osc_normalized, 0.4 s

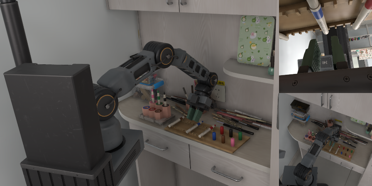R 461 -227 72, -59 25 -77, -39 -92 0, 23. Base. Camera -865 -592 776, 84 39 -38, 37 -92 -11

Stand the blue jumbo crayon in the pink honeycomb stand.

[0.052, -0.022, -0.086, 0.000, 0.000, 0.000, 0.52, 0.000, 0.000, 0.000]
